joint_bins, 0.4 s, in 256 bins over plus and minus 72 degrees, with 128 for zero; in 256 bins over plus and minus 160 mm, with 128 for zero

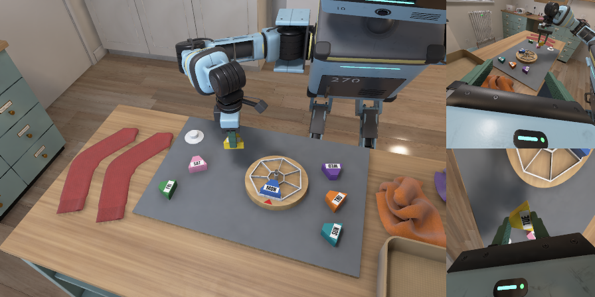R joints 133 68 -78 109 -80 108 -56, 468 -375 923, -1 0 -100, 99 15 -1, 41. L joints 72 55 6 137 -74 66 -7, 408 189 1072, 40 -88 -24, -91 -39 -12, 110. Torso joints 274. Base. Camera 1101 -201 1600, -64 -21 -74, -21 97 -9

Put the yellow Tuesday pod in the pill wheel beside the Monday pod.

131 108 122 113 127 124 196 84 128 128 128 128 128 128 128 255 127 128 128 128
